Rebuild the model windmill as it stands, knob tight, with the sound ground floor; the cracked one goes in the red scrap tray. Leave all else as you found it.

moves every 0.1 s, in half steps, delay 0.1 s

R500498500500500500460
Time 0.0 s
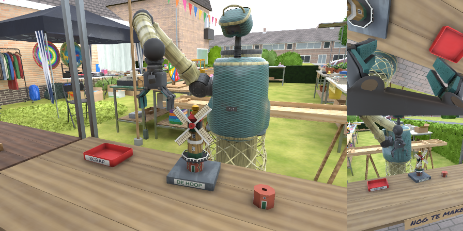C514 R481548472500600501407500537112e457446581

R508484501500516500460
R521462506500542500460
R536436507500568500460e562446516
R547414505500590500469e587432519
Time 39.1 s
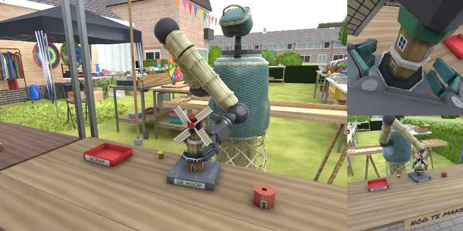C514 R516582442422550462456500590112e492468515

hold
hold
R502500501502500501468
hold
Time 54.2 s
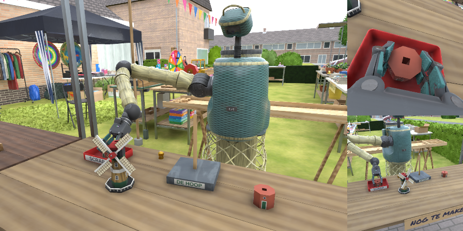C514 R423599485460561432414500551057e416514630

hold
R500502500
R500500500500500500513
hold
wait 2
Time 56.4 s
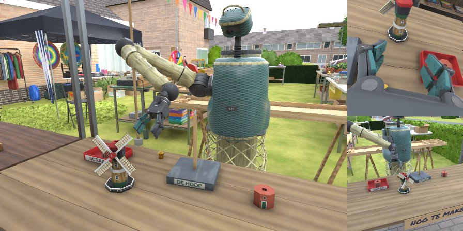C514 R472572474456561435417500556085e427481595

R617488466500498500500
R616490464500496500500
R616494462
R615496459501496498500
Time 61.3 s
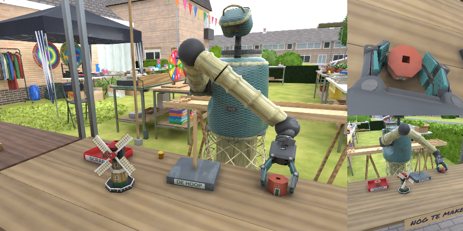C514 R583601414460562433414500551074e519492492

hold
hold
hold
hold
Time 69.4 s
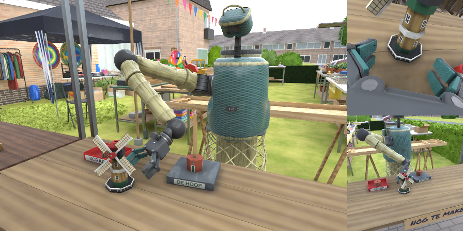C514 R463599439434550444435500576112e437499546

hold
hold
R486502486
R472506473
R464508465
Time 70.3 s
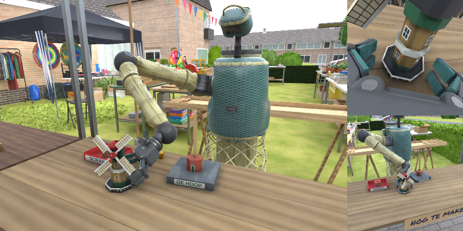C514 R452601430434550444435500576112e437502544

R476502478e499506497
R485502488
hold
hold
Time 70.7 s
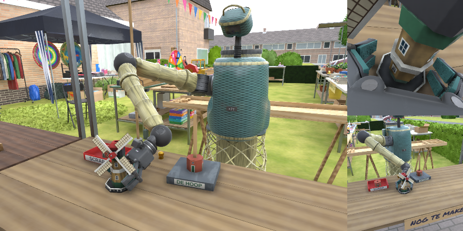C514 R448602426434550444435500576112e436503544

R502498501502500501468
hold
hold
hold
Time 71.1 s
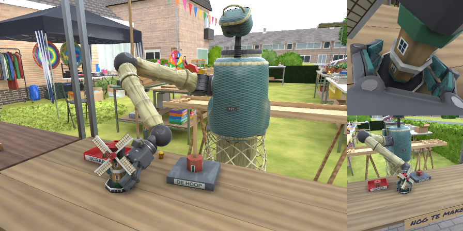C514 R448602426434550444435499576095e437503544

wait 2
R500488500
R503474499
R515454501
R526438505
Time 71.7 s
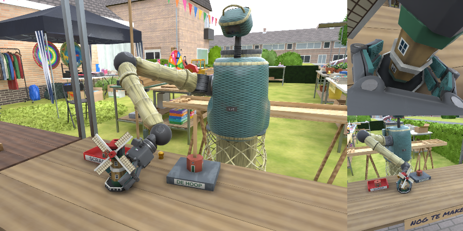C514 R448600426434550444435499576095e437502544

R534428506498502499500
R536422507e510460514
R540422508500502500500e510460512
R540420508e513460511
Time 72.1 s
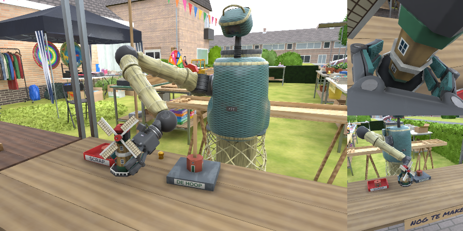C514 R455585427434550444435500576095e438493547

R542420507500502500500
R544424508500504500500
R545424510
R547426511500504500500
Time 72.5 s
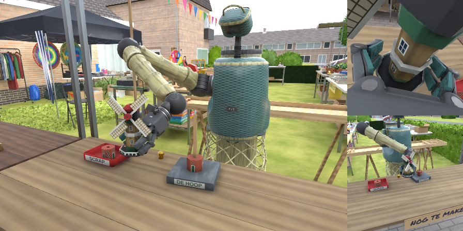C514 R463568429433550445437501578095e442484549

R549426512500504500500e523462502
R552428510500504500500e526464499
R553432513500506500500e529462498
R557434514500506500500e534460495
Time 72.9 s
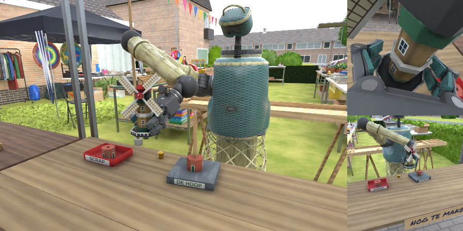C514 R474552432432550447439501579095e447475550

R561436514500506500500e537460492
R562440516502508501500e540462489
R566444518502510501500e544462484
R568450517500510500500e548464479
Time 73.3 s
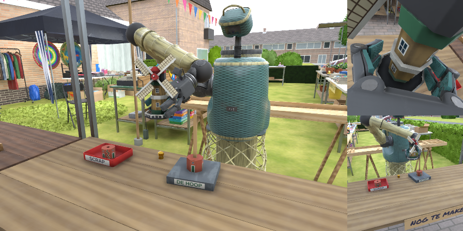C514 R487539435429550450443500582095e455466549

R575458517500510500500e552466474
R579470518500512500500e557472468
R579486516499514502500e560480458
R574500512499514502500e563484457
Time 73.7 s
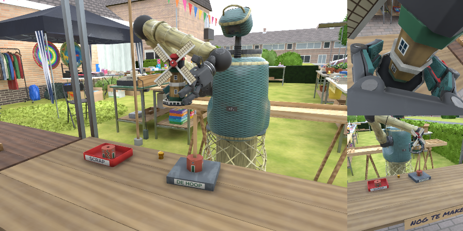C514 R503530439425550456450500586095e466459544

R557508508500512500500e563476468
R538508506500508500500e559468483
R520504503e536476494
Re513492500
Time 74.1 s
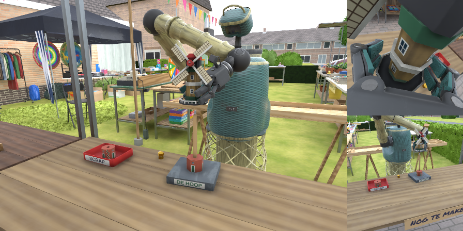C514 R515531441421549463458500591095e479454537

hold
hold
hold
hold
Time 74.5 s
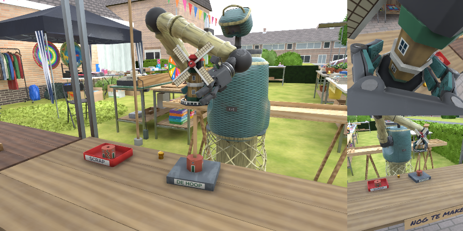C514 R516531441421550463458500591095e481453537

hold
R499512502503500499500
R499526502
R500534500
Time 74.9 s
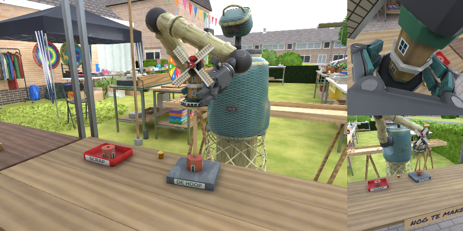C514 R516533441422550464458500591095e480453537

R502536501e497516484
R502536501500498500500e496518482
R500540500e498518482
R500548500e502520477
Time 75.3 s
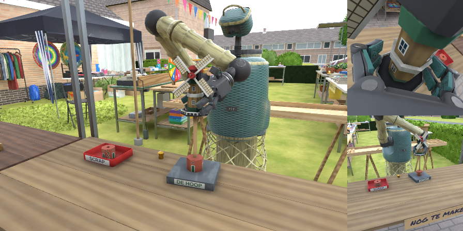C514 R516541441422550463457499590095e480456533

R502560501e501526473
R500564500e503530469
R500566500e503532469
R502564501e503532469
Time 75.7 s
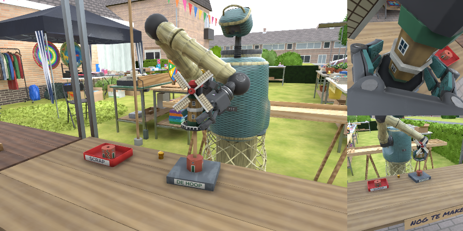C514 R516555441422550463457499590095e480461528

R502564501e503534469
R500564500e505534470
R500564500e505534470
R500552500e505530474
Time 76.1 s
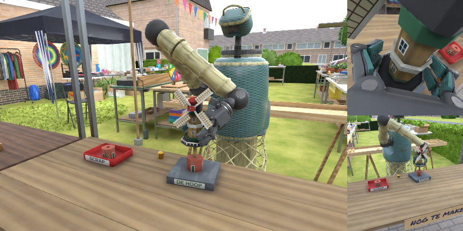C514 R516569441422550463457499590095e481469521

R502542501e503524480
R502534501e504520484
R500532500e503520486
R500528500e503518486
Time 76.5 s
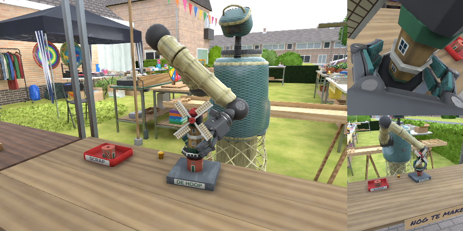C514 R516579441422550463457499590095e482474516

R500524500e502516488
R500514500
hold
R500504500
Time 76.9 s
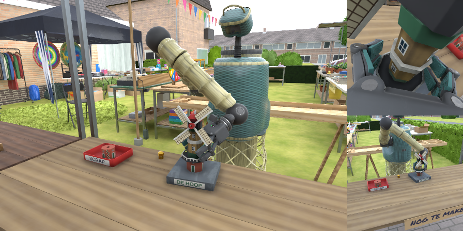C514 R516582441422550463457499590095e482477514

hold
hold
R500502500
R500502500500500500517
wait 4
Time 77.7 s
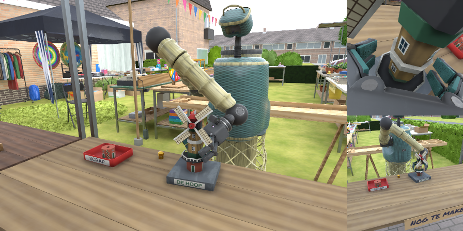C514 R516583441422550463457499590112e482477514

hold
hold
R526494512
R554490526
R578488537e541494481
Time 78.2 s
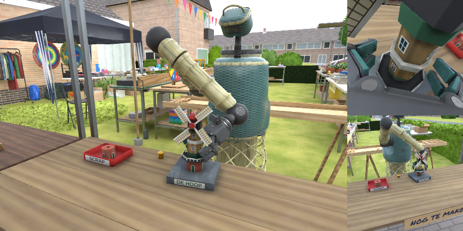C514 R517582442422550463457500590112e484477513

R582488543503498497460e535494485
R554488545510478484460e476484525
R518488549517456470460e408472575
R489484553524446464460e396444615
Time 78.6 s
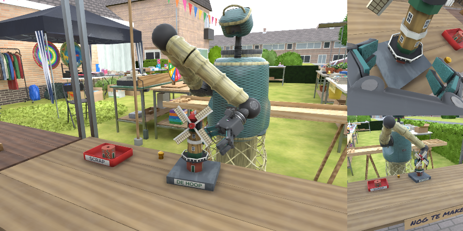C514 R533580451427555459451499587103e487474513

R479482552529446468476e415418637
R474480548532446471500e431416647
R464482546535446474500e428442644
R453488540533450480500e436462628
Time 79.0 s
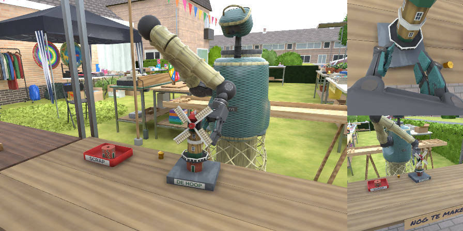C514 R530577462461578451420499560055e469459540

R449492534529454485500e454472607
R448494530528456487500e447496591
R445498529529458491500e428532574
R437508528527458495500e420556560
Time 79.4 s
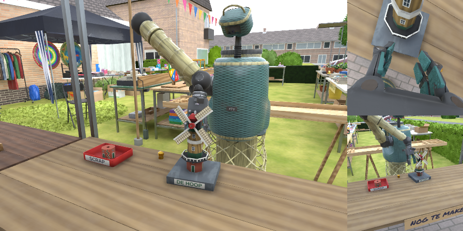C514 R519574470488591461404499528055e457454564

R431514526527454497500e422564550
R426520528528450500500e432566539
R419530528528446504500e442566530
R411544527527440508500e453564517
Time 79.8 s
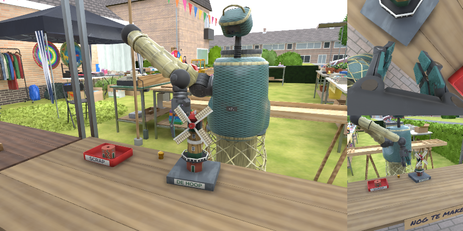C514 R504577477501598479400500493055e440467576

R412550525524440509500e463554508
R428546521520452509500e477540500
R450534514514466509500
R476516506506482507500
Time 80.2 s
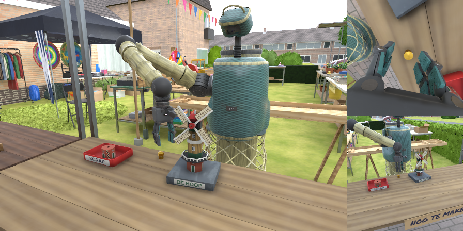C514 R486587482502600497411501454055e431479579

hold
R500500500
hold
hold
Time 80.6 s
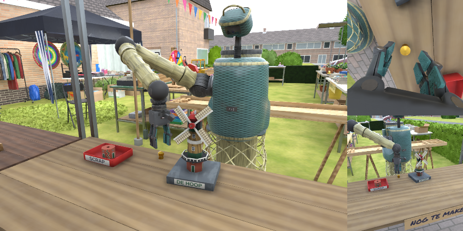C514 R483589483500600500415500447055e431480579

R503518499500500500487
R503536499
R501546498
R500542500e493520485
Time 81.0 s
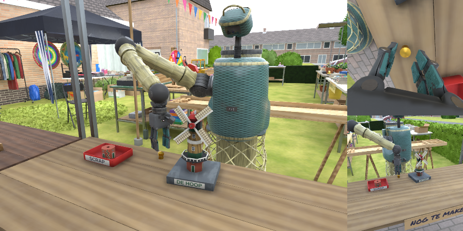C514 R483593483500600500415500447042e431481577

R502524501e495516492
Re498504499
R502500501
R500500500500500500473
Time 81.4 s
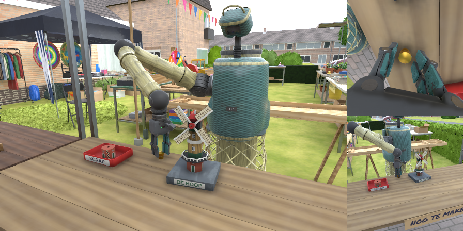C514 R483599483500600500415500447042e430484574

R500500500
hold
hold
hold
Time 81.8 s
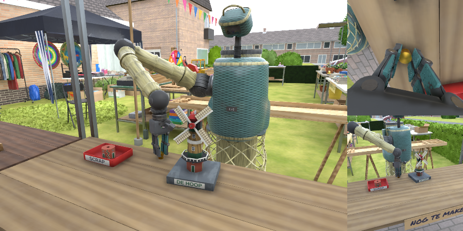C514 R483599483500600500415500447025e430484574

hold
R500480500
R503456499500494500500
R509426493500466500500
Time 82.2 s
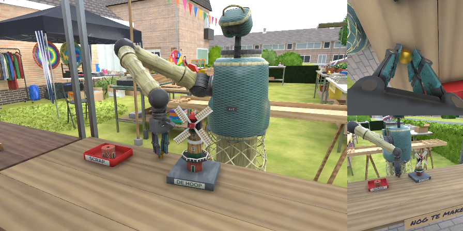C514 R483596483500600500416500446025e430483575

R516404485500436500500e501486520
R520396482500422500500e501490515
R521396478500418500500e507486505
R525394473502416501500e511482493
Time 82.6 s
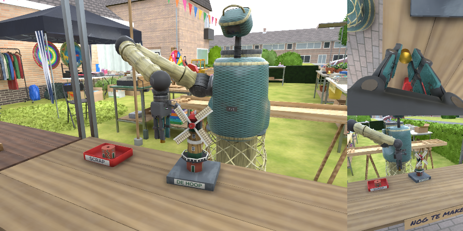C514 R486579480500600500443500418025e431480579

R528396470502418501500e514482486
R530400466500418500500e519482477
R533402463500418500500e519484473
R535406457500418500500e522486463
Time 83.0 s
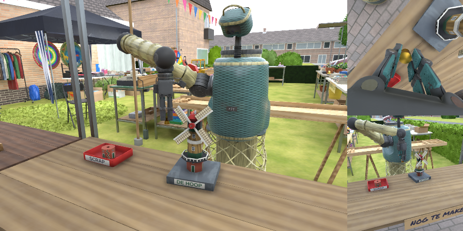C514 R492553473500600500510500401025e434476577

R538412454500416500500e524486458
R539418452499416502500e525488454
R539424452499418502500e527490450
R541438451500418500500e528496446
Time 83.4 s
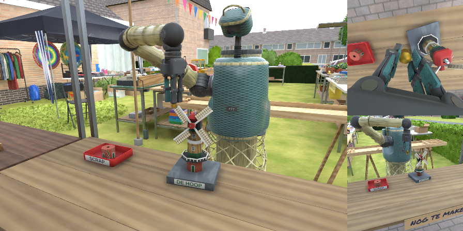C514 R500534462500600500567500426025e439473568

R542448449500418500500e529500445
R539462451498418499500e527506444
R540474455498418499500e522512446
R538492461500418500500e519518449
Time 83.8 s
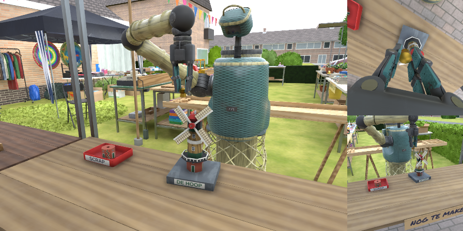C514 R509524452500600500598500479025e445472556

R534506466499418502500e515522452
R529516474500428500500e507526462
R521518482500442500500e504524472
R512512491498464499500
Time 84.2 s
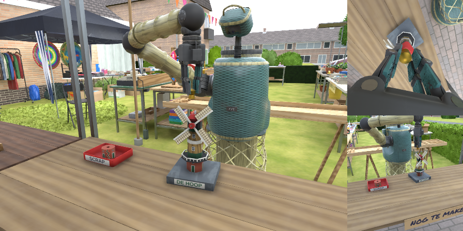C514 R516525445500600501593500536025e449477545

R505504498
hold
hold
R505520491502498501500
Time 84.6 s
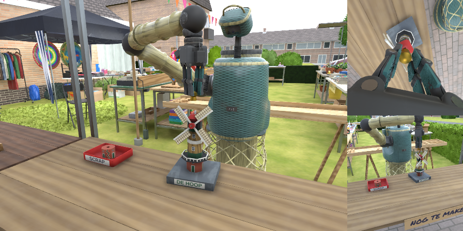C514 R517526444500600500589500545025e449479543

R510540484502496501500
R509540486
R504526495
R501512503
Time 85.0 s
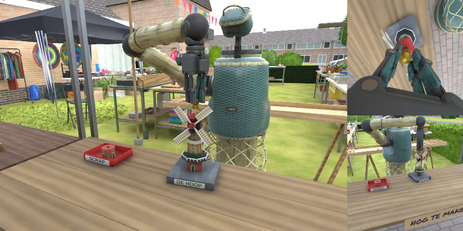C514 R518533442500600501588500547025e450481541

hold
hold
hold
R500504500
R500510500
